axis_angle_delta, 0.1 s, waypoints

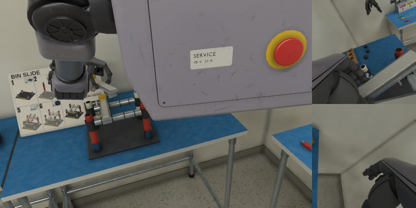R 606 -246 1099, -6 -20 -98, 86 -50 4, 96, tips 15 -12 123, 26 105 124, 5 106 125, -16 106 122, -40 102 103. L 576 325 1097, -17 -6 -98, -51 86 3, 30, tips 15 -24 124, 22 -69 125, 5 -69 125, -12 -43 56, -28 -39 51. Base. Camera -366 105 1558, 85 1 -53, -5 -99 -9

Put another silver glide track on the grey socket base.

right position: 0.0 0.0 -0.1; rotation: 0.99 0.13 0.09 0.1
left position: 0.4 -2.4 0.5; rotation: -0.15 0.12 -0.98 5.4; gripper: 1.7; thumb: 0.3 -2.7 -0.9; index: -0.1 1.5 -0.4; middle: 0.0 1.4 -0.5; ring: 0.0 0.1 0.0; little: 0.0 0.0 0.0
base: 0.0 0.0 0.0
